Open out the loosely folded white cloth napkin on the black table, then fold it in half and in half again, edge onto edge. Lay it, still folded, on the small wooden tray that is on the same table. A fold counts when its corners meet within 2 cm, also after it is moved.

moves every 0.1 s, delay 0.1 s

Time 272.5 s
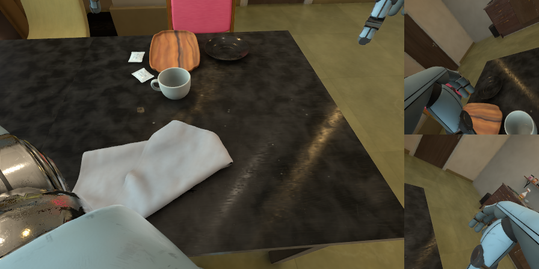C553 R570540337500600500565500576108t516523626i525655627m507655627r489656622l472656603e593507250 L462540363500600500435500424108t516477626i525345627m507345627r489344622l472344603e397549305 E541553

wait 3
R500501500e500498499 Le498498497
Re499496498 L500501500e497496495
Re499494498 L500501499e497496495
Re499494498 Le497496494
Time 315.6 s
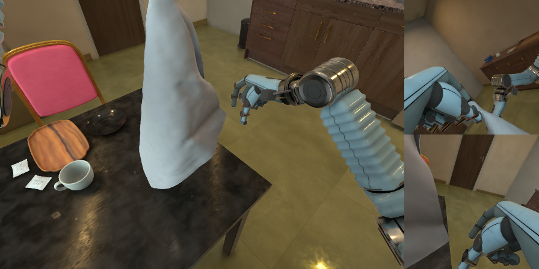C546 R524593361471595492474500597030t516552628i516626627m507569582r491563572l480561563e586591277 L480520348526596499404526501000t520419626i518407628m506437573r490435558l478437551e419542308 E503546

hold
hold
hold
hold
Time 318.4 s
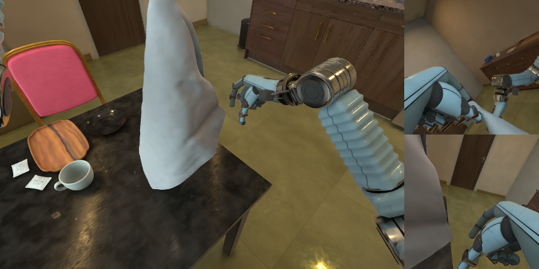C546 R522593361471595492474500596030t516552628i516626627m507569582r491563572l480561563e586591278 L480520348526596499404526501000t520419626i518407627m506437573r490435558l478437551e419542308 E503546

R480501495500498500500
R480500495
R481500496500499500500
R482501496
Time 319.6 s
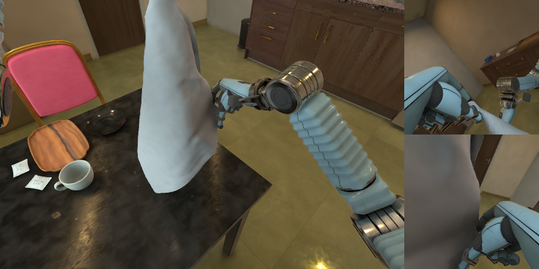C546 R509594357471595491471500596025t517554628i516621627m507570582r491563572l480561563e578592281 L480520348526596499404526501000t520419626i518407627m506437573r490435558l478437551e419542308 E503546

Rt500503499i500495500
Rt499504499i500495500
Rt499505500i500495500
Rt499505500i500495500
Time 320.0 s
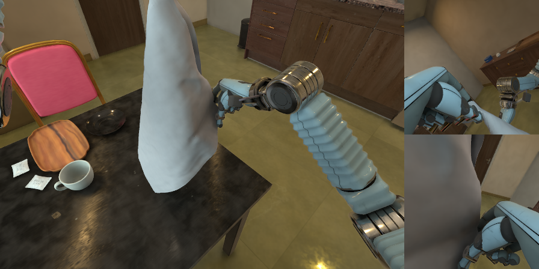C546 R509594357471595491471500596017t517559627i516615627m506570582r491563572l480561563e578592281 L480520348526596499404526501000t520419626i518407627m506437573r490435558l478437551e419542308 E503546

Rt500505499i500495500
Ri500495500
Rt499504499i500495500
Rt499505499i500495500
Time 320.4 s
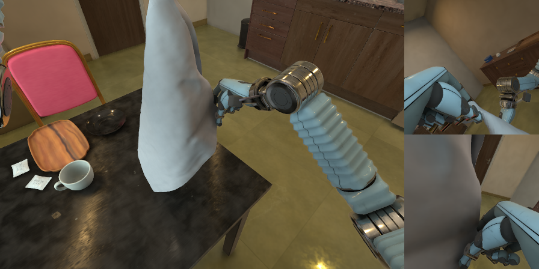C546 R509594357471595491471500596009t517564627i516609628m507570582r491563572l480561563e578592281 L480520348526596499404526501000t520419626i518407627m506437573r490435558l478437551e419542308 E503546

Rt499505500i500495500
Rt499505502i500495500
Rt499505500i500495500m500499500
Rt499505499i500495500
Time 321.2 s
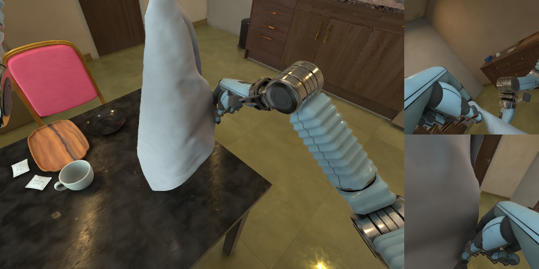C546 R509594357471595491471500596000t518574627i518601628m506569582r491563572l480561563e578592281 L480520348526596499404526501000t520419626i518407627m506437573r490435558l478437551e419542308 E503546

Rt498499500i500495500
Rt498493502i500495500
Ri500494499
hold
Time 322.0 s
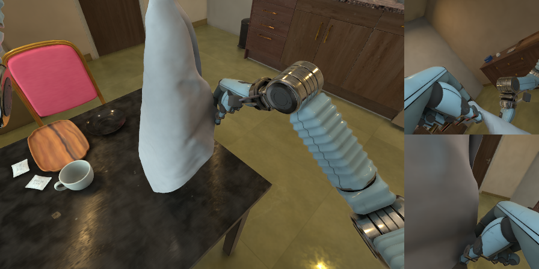C546 R509594357471595491471500596000t517570628i518592628m507568582r491563572l480561563e578592281 L480520348526596499404526501000t520419626i518407627m506437573r490435558l478437551e419542308 E503546

Rt500512494i502488495m501500497r500500496l501500497
Rt500519491i504479491m501499496l501500496
Rt500518492i504479492m500499496r500500496l501500496
Rm500499496r499500496l501500496
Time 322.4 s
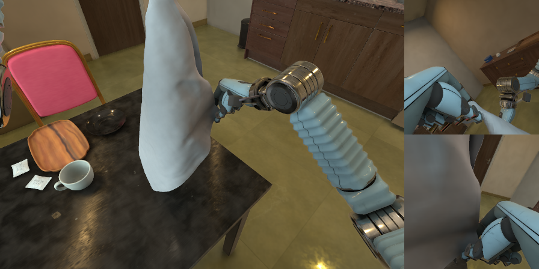C546 R509594357471595491471500596000t518575626i519589626m507568579r491562568l480561559e578592281 L480520348526596499404526501000t520419626i518407627m506437573r490435558l478437551e419542308 E503546

Rm500499496r499500496
Rm500499496r499500496l501500497
Rm500499496r500500496l500500497
Rm500499496r500500496l500500497
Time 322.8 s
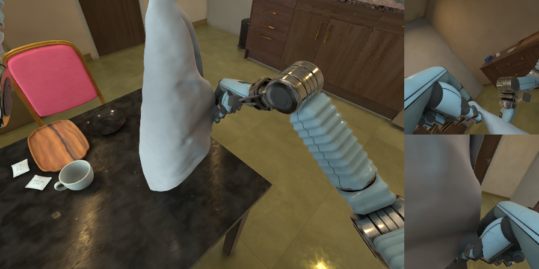C546 R509594357471595491471500596000t518575626i519589626m507568576r491562563l479561555e578592281 L480520348526596499404526501000t520419626i518407627m506437573r490435558l478437551e419542308 E503546

Rm500499496r500500497l500500497
Rm500499496r499501497l500501497
Rm500499496
Rm500500496r499502498
Rm500500496
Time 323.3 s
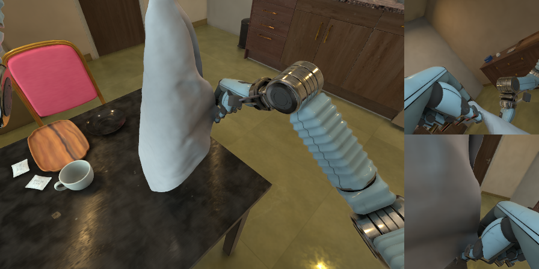C546 R509594357471595491471500596000t518575626i519589626m507567572r490562559l478562551e578592281 L480520348526596499404526501000t520419626i518407627m506437573r490435558l478437551e419542308 E503546

Rm500500496r500502499
hold
Rm500501497
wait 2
R500496500501500500500 L493501499500497500500
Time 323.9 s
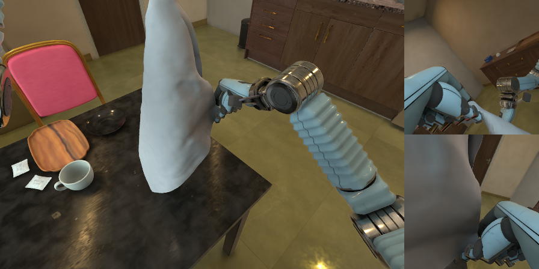C546 R509594357471595491471500596000t518575626i519589626m507569567r490564558l478562551e578592281 L480520348526596499404526501000t520419626i518407627m506437573r490435558l478437551e419542308 E503546

R501492501502500499500 L485502498500493500500
R500488502503500499500 L477503497500489500500
R500486503503500499500 L472504497500486499500
R501485503503501498500 L471505496500486499500
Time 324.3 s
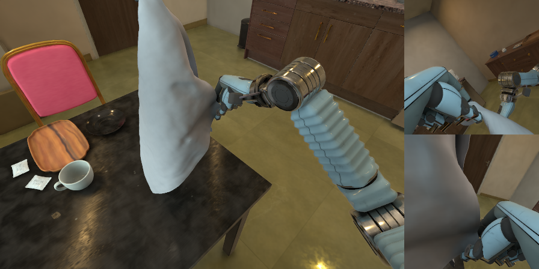C546 R509591358472596493471498596000t518575626i519589626m507569567r490564558l478562551e578591282 L474521347526597502404526491000t520419626i518407627m506437573r490435558l478437551e413545305 E503546

R502485502504501498500 L471504496500486500500
R501485502504501498500 L472504497500486500500
R501486503503501499500 L474504497500487499500
R501489503502500499500 L478503497500489500500
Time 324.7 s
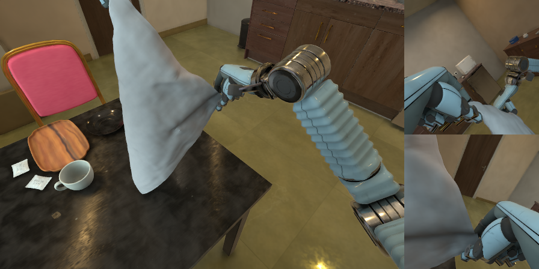C546 R509584360475597500472493596000t518575626i519589626m507569567r490564558l478562551e578588286 L459523346526596509409528468000t520419626i518407628m506437573r490435558l478437551e399551294 E503546

R501493502502500499500 L485502498500492500500m501499498
R501496500 L493501499
hold
hold
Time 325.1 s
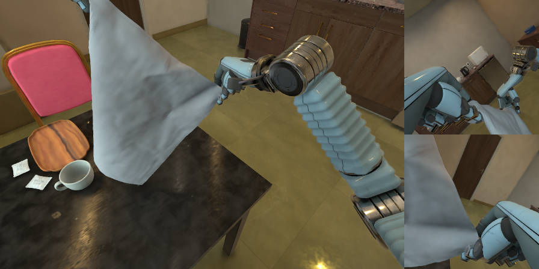C546 R510581361475597502472491596000t518575626i519589626m507569567r490564558l478562551e578587287 L454524346526596512413528459000t520419626i518407628m506437573r490435558l478437551e396553291 E503546

R500500500
hold
hold
hold
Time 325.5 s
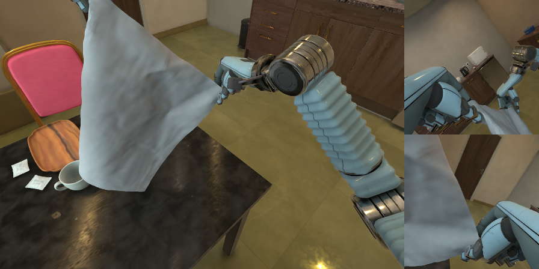C546 R510581361475597502472491596000t518575626i519589626m507569567r490564558l478562551e578587287 L454524346525596511413528459000t519420626i518407628m506437572r490435558l478437551e396552291 E503546

hold
hold
hold
hold
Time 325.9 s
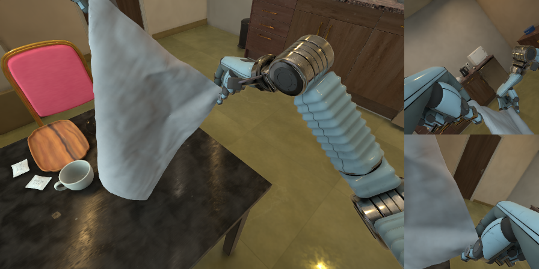C546 R510581361475597502472491596000t518575626i519589626m507569567r490564558l478562551e578587287 L454524346525596511413528460000t518420626i518407627m506437572r490435558l478437551e396552291 E503546

hold
hold
hold
hold
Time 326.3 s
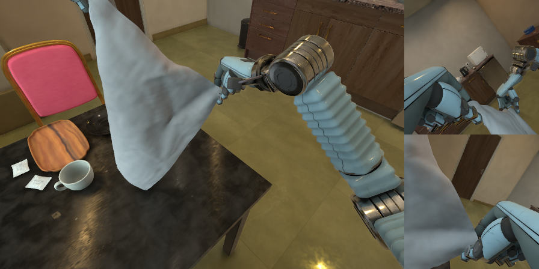C546 R510581361475597502472491596000t518575626i519589626m507569567r490564558l478562551e578587287 L454524346525596511413528460000t518420626i518407627m506437572r490435558l478437551e396552291 E503546

hold
Lm502498498
hold
hold
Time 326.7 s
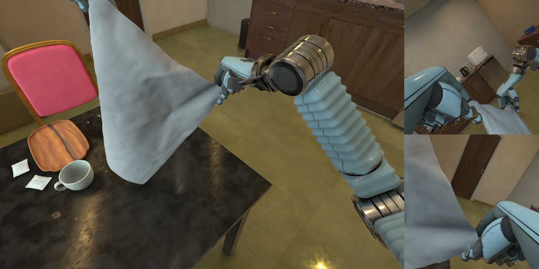C546 R510581361475597502472491596000t518575626i519589626m507569567r490564558l478562551e578587287 L454524346525596511413528459000t518420626i518407627m506437572r490435558l478437551e396552291 E503546

hold
hold
hold
hold
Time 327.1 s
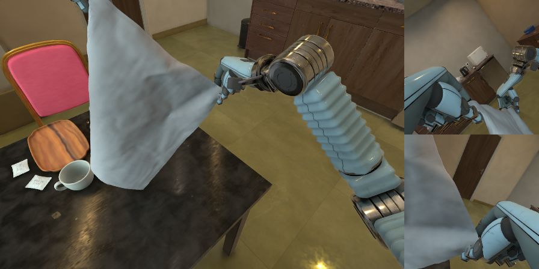C546 R510581361475597502472491596000t518575626i519589626m507569567r490564558l478562551e578587287 L454524346525596511413528460000t519420626i518407627m506437572r490435558l478437551e396552291 E503546

hold
hold
hold
hold
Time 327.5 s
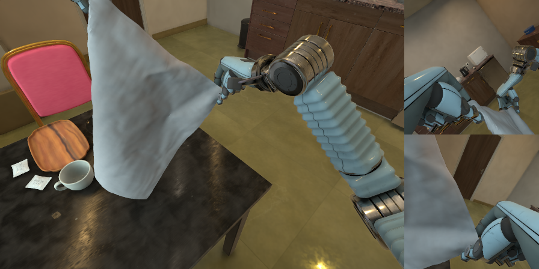C546 R510581361475597502472491596000t518575626i519589626m507569567r490564558l478562551e578587287 L454524346525596511413528460000t520420626i518407627m506437572r490435558l478437551e396552291 E503546

hold
hold
hold
hold
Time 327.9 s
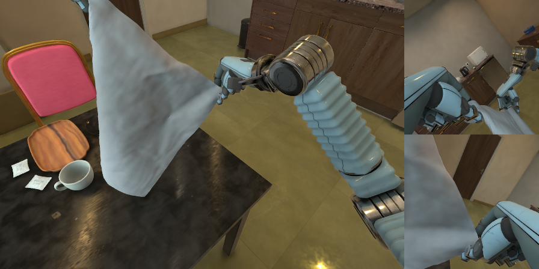C546 R510581361475597502472491596000t518575626i519589626m507569567r490564558l478562551e578587287 L454524346525596511413528460000t520419626i518406628m506437572r490435558l478437551e396552291 E503546

hold
hold
hold
hold
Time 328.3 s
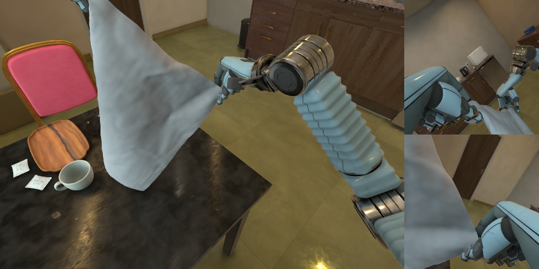C546 R510581361475597502472491596000t518575626i519589626m507569567r490564558l478562551e578587287 L454524346525596511413528460000t520419626i518406628m506437572r490435558l478437551e396552291 E503546

hold
hold
hold
hold
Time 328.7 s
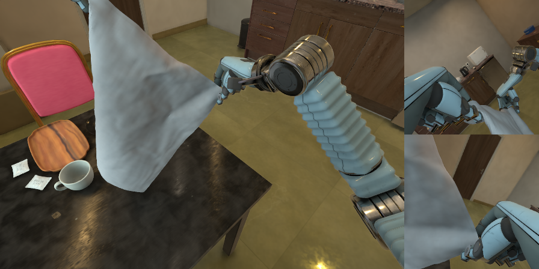C546 R510581361475597502472491596000t518575626i519589626m507569567r490564558l478562551e578587287 L454524346525596511413528460000t520419626i518406628m506437572r490435558l478437551e396552291 E503546

hold
hold
hold
L500500499500499500500
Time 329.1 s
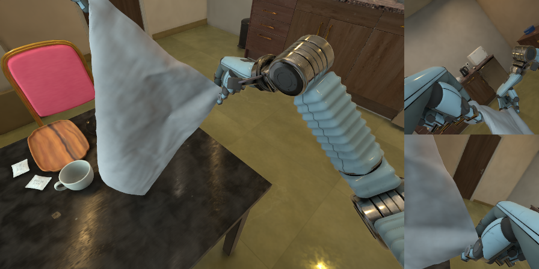C546 R510581361475597502472491596000t518575626i519589626m507569567r490564558l478562551e578587287 L454524346525596511413528460000t520419626i518406628m506437572r490435558l478437551e396552291 E503546

R500496501501500499500 L495502500500496500500
R500491502502501499500 L489504500500492500500
R499486502503501499500 L483506499501488499500
R498482503503501499500 L479509499501486499500
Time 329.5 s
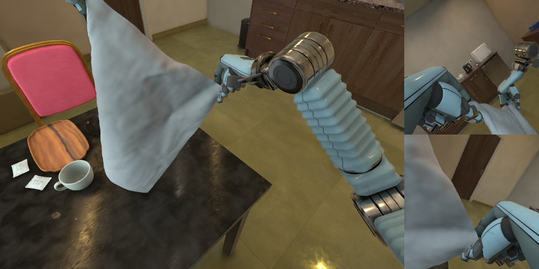C546 R510579362476597503472490596000t518575626i519589626m507569567r490564558l478562551e578586288 L451525346525596513416528454000t520419626i518406628m506437572r490435558l478437551e394554288 E503546

R499481505504501498500 L477510501500484500500
R499481507504501498500 L478511503500484500500
R498482508504501498500 L479512505501484500500
R497481509504501498500 L480513507501484500500
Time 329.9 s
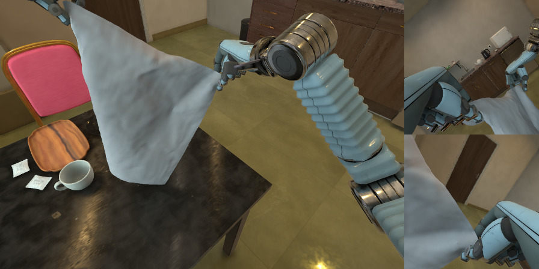C546 R509570365479597509474485595000t518575626i519589626m507569567r490564558l478562551e576580293 L440530347521596520431529434000t520419626i518406628m506437572r490435558l478437551e387560276 E503546

R496480512504501498500 L481514509500484499500i505525489
R496481514504501498500 L482515512500484499500
R495482516504501498500 L483516514501484500500
R494483517504502498500 L484515516501484500500
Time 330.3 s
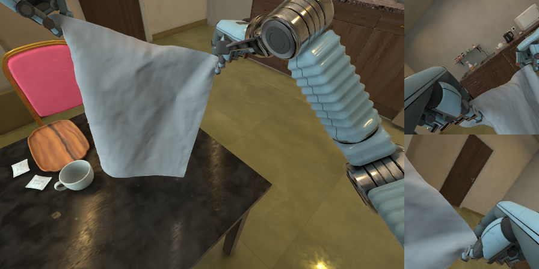C546 R507562371482597515474480595000t518575626i519589626m507569567r490564558l478562551e573574298 L432537352517595526450530419000t520419626i518406628m506437572r490435558l478437551e385565270 E503546

R493484519504502499500 L485514519501484500500
R493485522504501499500 L486514521501484500500
R493487524504501498500 L488513524501484500500
R492488525504501498500 L489512526501484500500
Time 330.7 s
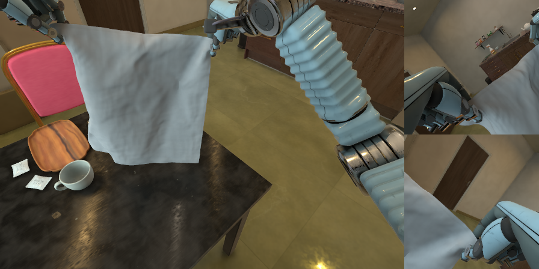C546 R504555380485597521476476594000t518575626i519589626m507569567r490564558l478562551e568567303 L425543361510595530472532409000t520419626i518406628m506437572r490435558l478437551e386567269 E503546

R491491528505502498500 L489511528501484501500
R490493530505502498500 L489510531501483501500
R490496532504501499500 L490508533501483500500
R491498534504501499500 L491507535501484500500
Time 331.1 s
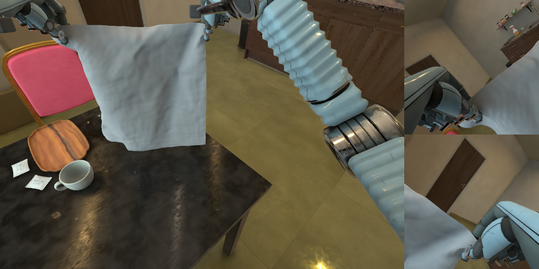C546 R500551394489596527477472593000t518575626i519589626m507569567r490564558l478562551e560561307 L419548375502595532495532405000t520419626i518406628m506437572r490435558l478437551e390567276 E503546

R490500534505502499500 L492506536501484501500
R490500533505502498500 L492505534501485501500
R493500526 L494503527501488500500
R495500517503501500500 L496502518501492500500
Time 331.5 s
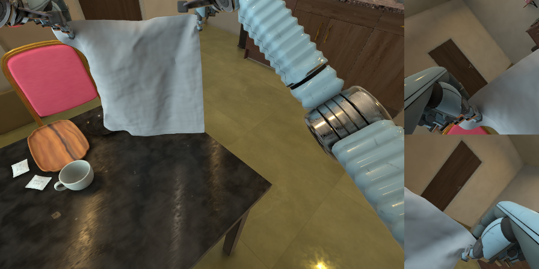C546 R496551407492595531478468592000t518575626i519589626m507569567r490564558l478562551e553557309 L415551388495594532514533407000t520418626i518406628m506437572r490435558l478437551e396566284 E503546

R498500508 L499500509501496501500
hold
hold
L501500499
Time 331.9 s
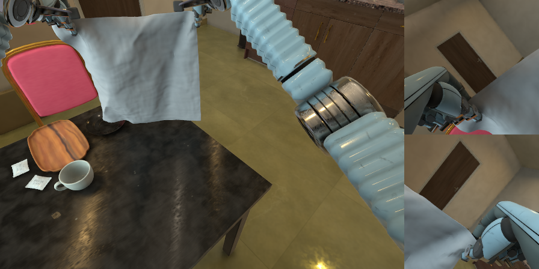C546 R495551412492594533479466591000t518575626i519589626m507569567r490564558l478562551e550555310 L414551393492594533521534408000t520418626i518406628m506437572r490435558l478437551e399566288 E503546

hold
hold
hold
hold
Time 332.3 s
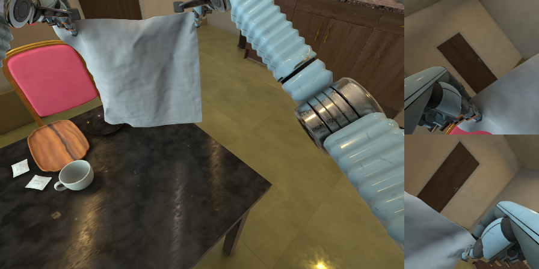C546 R495551412492594534479466591000t518575626i519589626m507569567r490564558l478562551e550555310 L414552393492594533521534408000t520418626i518406628m506437572r490435558l478437551e399566288 E503546

hold
hold
hold
hold
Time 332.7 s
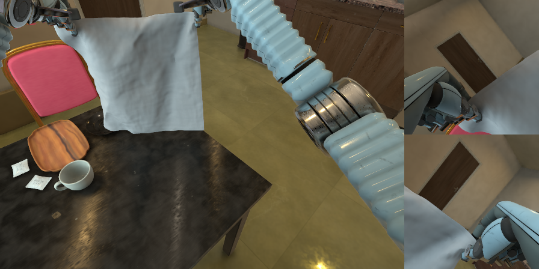C546 R495551412492594534479465591000t518575626i519589626m507569567r490564558l478562551e550555310 L414551393492594533521534408000t520418626i518406628m506437572r490435558l478437551e399566288 E503546

hold
hold
hold
hold
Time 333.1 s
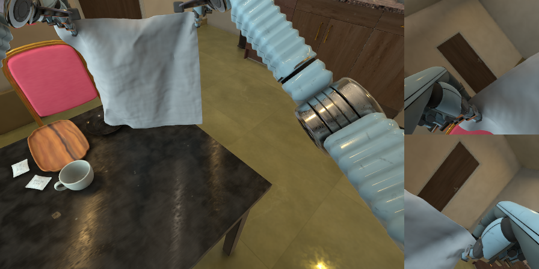C546 R495551412492594534479466591000t518575626i519589626m507569567r490564558l478562551e550555310 L414551393492594533521534408000t520418626i518406628m506437572r490435558l478437551e399566288 E503546

hold
hold
hold
hold
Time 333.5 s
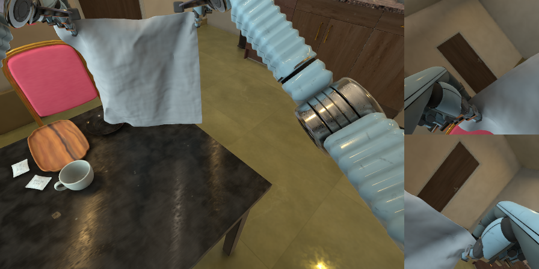C546 R495551412492594534479466591000t518575626i519589626m507569567r490564558l478562551e550555310 L414551393492594533521534408000t520418626i518406628m506437572r490435558l478437551e399566288 E503546

hold
hold
hold
hold
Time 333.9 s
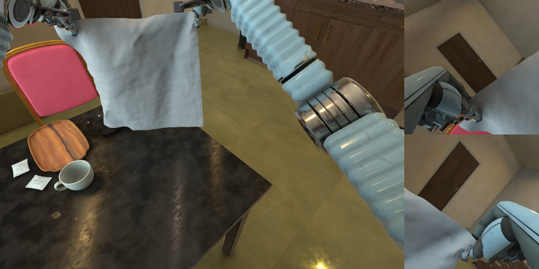C546 R495551412492594534479466591000t518575626i519589626m507569567r490564558l478562551e550555310 L414551393492594533521534408000t520418626i518406628m506437572r490435558l478437551e399566288 E503546

hold
hold
hold
hold
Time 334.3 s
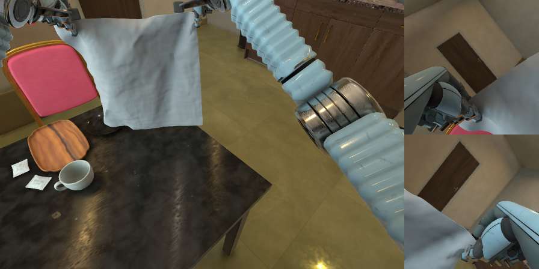C546 R495551412492594534479466591000t518575626i519589626m507569567r490564558l478562551e550555310 L414551393492594533521534408000t520418626i518406628m506437572r490435558l478437551e399566288 E503546

hold
hold
hold
hold
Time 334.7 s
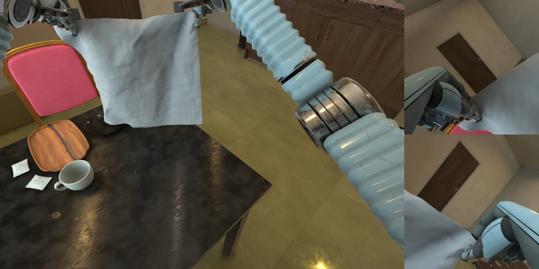C546 R495551412492594534479466591000t518575626i519589626m507569567r490564558l478562551e550555310 L414551393492594533521534408000t520418626i518406628m506437572r490435558l478437551e399566288 E503546

hold
hold
hold
hold
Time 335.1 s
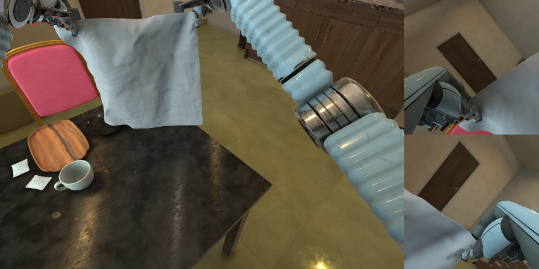C546 R495551412492594534479466591000t518575626i519589626m507569567r490564558l478562551e550555310 L414551393492594533521534408000t520418626i518406628m506437572r490435558l478437551e399566288 E503546

hold
hold
hold
hold
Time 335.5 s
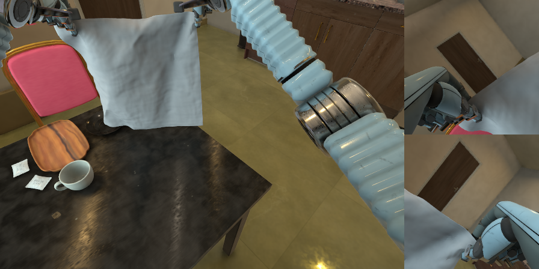C546 R495551412492594534479466591000t518575626i519589626m507569567r490564558l478562551e550555310 L414551393492594533521534408000t520418626i518406628m506437572r490435558l478437551e399566288 E503546

R505505492 L504505491
R510511483 L509511482
R514516476499500500500 L511516476
R514520473 L512520473499500499500
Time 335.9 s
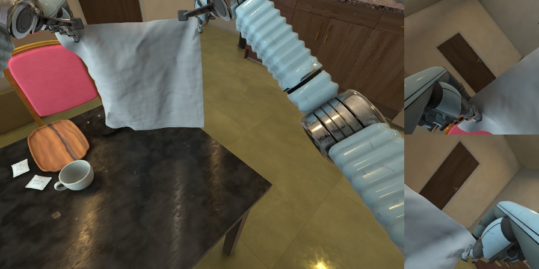C546 R498554407492594534479465591000t518575626i519589626m507569567r490564558l478562551e554559308 L416555388492594533521534408000t520418626i518406628m506437572r490435558l478437551e398569286 E503546

R512525470498500499500 L510524470497500499500
R509527468497500499500 L509527469497501499500
R508530468496500499500 L508529468496502499500
R507532469496500499500 L507532469495503499500
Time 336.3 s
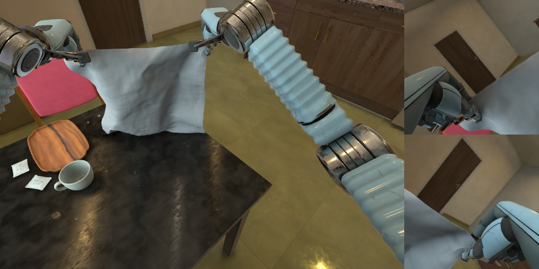C546 R503566394493595531479468592000t518575626i519589626m507569567r490564558l478562551e563571302 L421566375493595531521531407000t520418626i518406628m506437572r490435558l478437551e395577276 E503546

R507534470496500499500 L507534470495504499500
R507536470496500499500e516523479 L506535470495504499500
R507537469496500500500e517522478 L506536470494504499500
R507537469496499499500e514523476 L507536470494505499500
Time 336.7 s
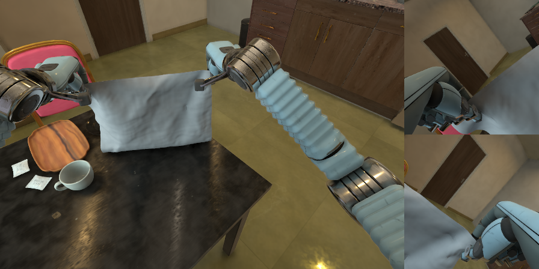C546 R506581380494596527478473594000t518575626i519589626m507569567r490564558l478562551e569583294 L424582361496597524516525404000t520418626i518406628m506437572r490435558l478437551e392585263 E503546

R508537470496500499500e512523475 L507536470494505499500m501498498
R507536470496500499500 L507536470495505500500
R507537470496500499500 L507536470495505500500
R507536470496500499500 L507536470494506499500
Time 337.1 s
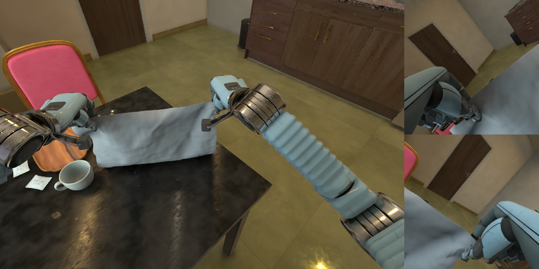C546 R509597367495598522478478595000t518575626i519589626m507569567r490564558l478562551e575593282 L427598347498599517509517402000t520418626i518406628m506436571r490435558l478437551e391590247 E503546

R507536470496500499500 L507536470494506499500
R507536470496500499500 L507535470494506500500
R507535469495500499500 L507535470493507500500
R508534469495500499500 L508534469492508500500
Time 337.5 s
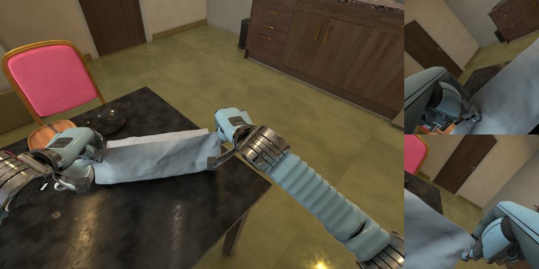C546 R513616351497599515478484596000t518575626i519589626m507569567r490564558l478562551e581603266 L431616332500600507498507400000t519418626i518406628m506436571r490435558l478437551e391592228 E503546

R507534469495500499500e512508471 L507534469492508501500
R507534468495500499500 L508534469492508501500
R508535468495500499500 L508534469492508500500
R508534468495500499500 L508534468493509501500
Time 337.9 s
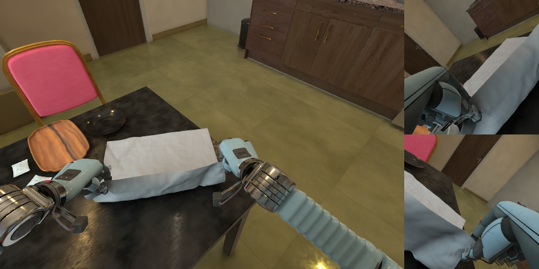C546 R516631337498600508478492597000t518575626i519589626m507569567r490564558l478562551e585607252 L434631318499600495485495401000t519418625i518405629m506436571r490435558l478437551e390588217 E503546

R507533468495500499500 L508533468493509501500
R508533468495500499500 L508532468493508501500
R507529469496500499500 L507529469494506501500
R507524471497500499500 L507524471495505501500
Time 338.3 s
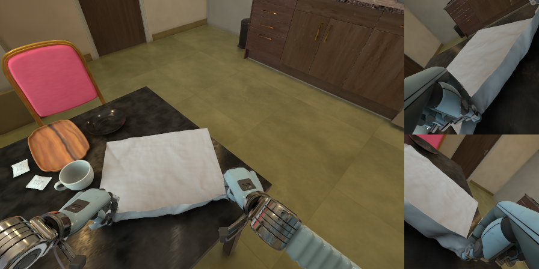C546 R520645322500600502477498597000t518575626i519589626m507569567r490564558l478562551e588608237 L437646303496599486474485405000t519418625i518405629m506436571r490435558l478437551e390585209 E503546

R506518476 L506517476
R504512482t500517493i504481492 L504512482t499482492i505525489
R502506490t499510498i501492497m500500502r500500502l501500502 L503506490t498491497i502514494m501498501r500500502l501501503
R501502497t499498502i499515502m500500506r500499509l502497505 L501502497t498510502i500491499m501498505r500500505l501500504
